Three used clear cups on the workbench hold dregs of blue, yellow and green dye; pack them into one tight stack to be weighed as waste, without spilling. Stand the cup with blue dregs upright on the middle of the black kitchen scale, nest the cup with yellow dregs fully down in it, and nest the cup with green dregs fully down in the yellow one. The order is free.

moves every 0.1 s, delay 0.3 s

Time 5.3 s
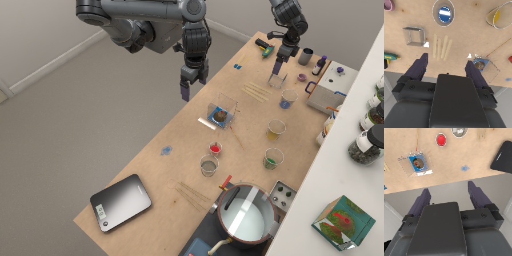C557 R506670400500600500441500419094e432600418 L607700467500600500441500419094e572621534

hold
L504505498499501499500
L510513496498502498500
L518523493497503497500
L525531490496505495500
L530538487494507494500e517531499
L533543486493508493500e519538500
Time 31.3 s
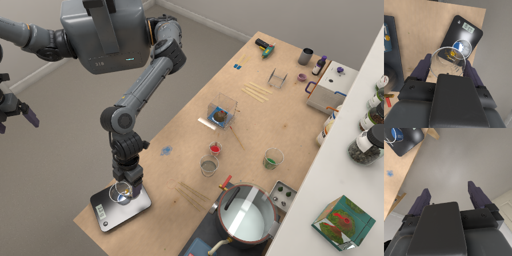C557 R363670357500600500403500475094e317600418 L447707322483596480424500565079e484637407

L488515504
L495519502
L498522501e502507498
L500522500e500508497
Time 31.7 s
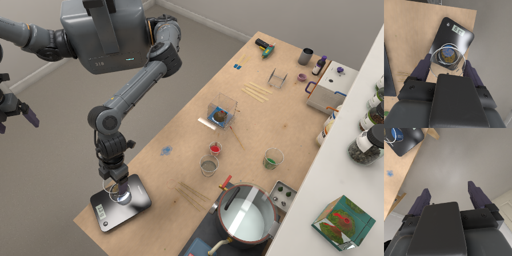C557 R362670357500600500403500475094e317600418 L435713325483596480424500565079e480640406

L500519500
L500514500
L500508500
L500505500
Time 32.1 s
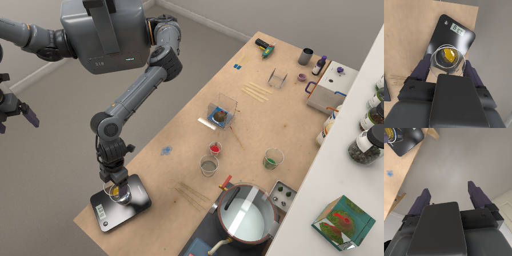C557 R362670357500600500403500475094e317600418 L434721326483597480424500565079e481644405

L500504500
L501504500
L501504500
L500504500
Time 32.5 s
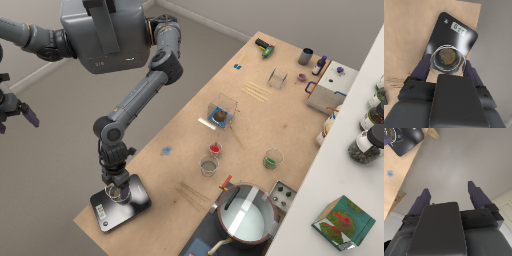C557 R362670357500600500403500475094e317600417 L434726325483596480424500565079e481646404

L500504500
L500505500
L500505500
L500505500500500500497
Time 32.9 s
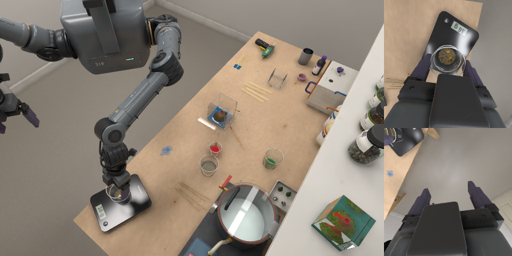C557 R362670357500600500403500475094e317600417 L434728325483596480424500565079e482647404

L500504500500500500509
L500504500
L500504500
hold
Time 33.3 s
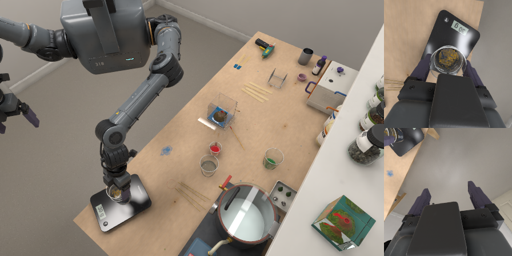C557 R362670357500600500403500475094e317600417 L434730325483596480424500565078e482649404

L500501500500500500516
hold
hold
hold
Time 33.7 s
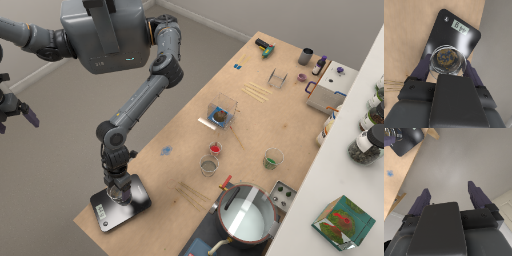C557 R362670357500600500403500475094e317600417 L434732325483596480424500565078e482650404

hold
hold
hold
hold
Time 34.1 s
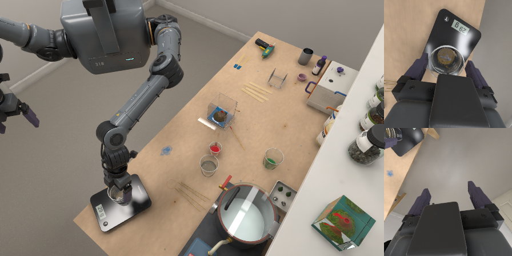C557 R362670357500600500403500475094e317600417 L434732325483597480424500565094e482650404

hold
hold
hold
hold
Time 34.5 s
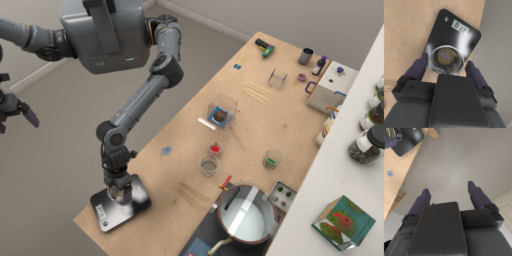C557 R362670357500600500403500475094e317600417 L434732325483597480424500565094e482650404

hold
hold
hold
hold
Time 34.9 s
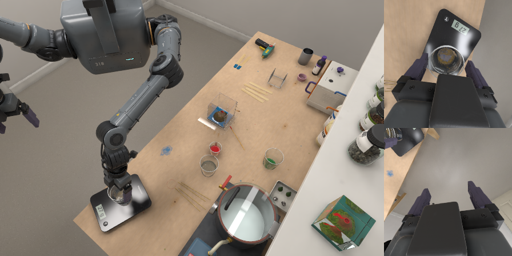C557 R362670357500600500403500475094e317600417 L434732325483596480424500565094e482650404

hold
hold
hold
hold
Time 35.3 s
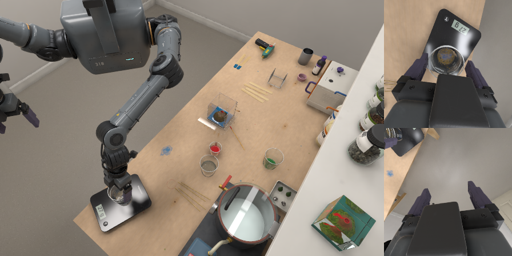C557 R362670357500600500403500475094e317600417 L434732325483596480424500565094e482650404

hold
hold
hold
hold
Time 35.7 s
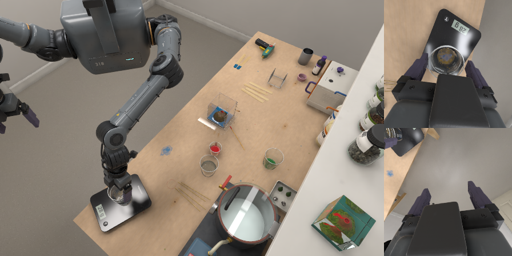C557 R362670357500600500403500475094e317600417 L434732325483596480424500565094e482650404

L500489500
L500479500
L501476500500499500500
L504478501500498500500
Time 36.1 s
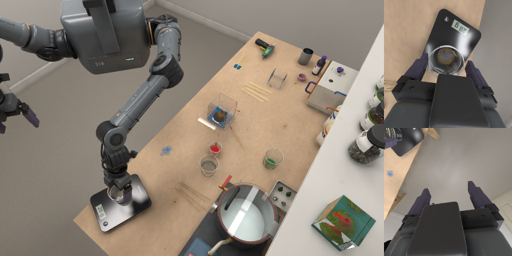C557 R362670357500600500403500475094e317600417 L434732325483596480424500565094e482650404

L512481503500497500500
L523486505500495500500
L536490508501494500500e532488509
L546492511501494500500
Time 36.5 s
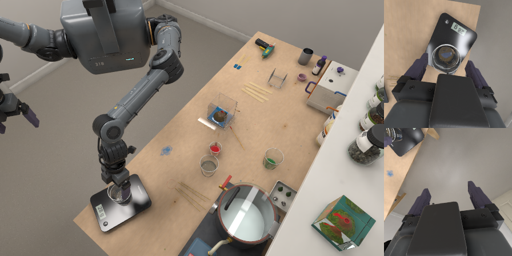C557 R362670357500600500403500475094e317600417 L434723326483596480423500564094e482645405

L555495514500493500500
L561497515500492500500
L562498516500493500500e547496522
L562499516500493500500e543496524
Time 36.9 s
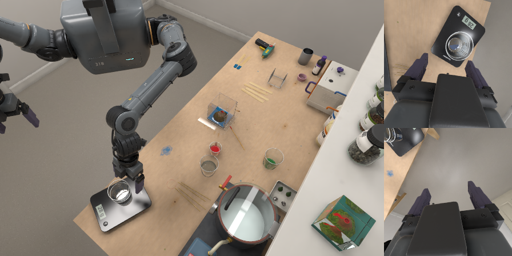C557 R362670357500600500403500475094e317600418 L449717329485597479418500558094e496640409

L562500515501492500500e539499525
L563501516501491500500e536501526
L563500516500491500500e534502527
L563500516500492500500e530501527
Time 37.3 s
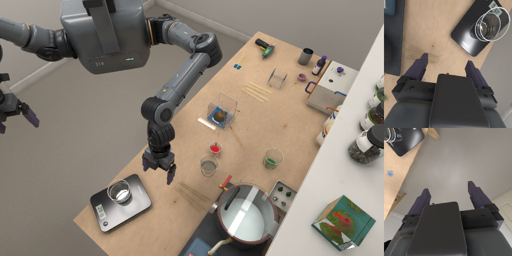C557 R362670357500600500403500475094e317600418 L476716336487596476412500548094e518638419

L562500515500492499500
L562500515500491499500
L563500516500491500500
L563500516501492500500
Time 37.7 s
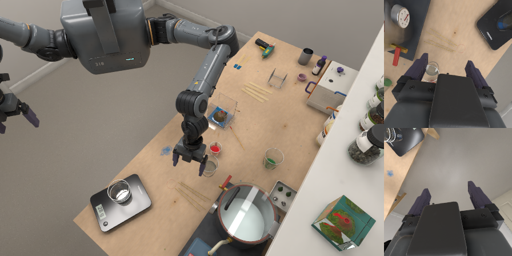C557 R362670357500600500403500475094e317600418 L505716344490596475407500536094e533639431

L563500515501492500500e514503520
L562500515500492500500e511501517
L563500516500492500500e510503516
L562501516500492499500e507503510
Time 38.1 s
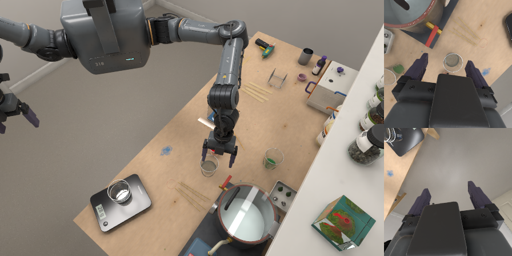C557 R363670357500600500403500475094e317600418 L533716351494597475403500523094e543641442

L562505515500493499500
L561509515500493500500
L557515515500494500500
L551519512500495499500
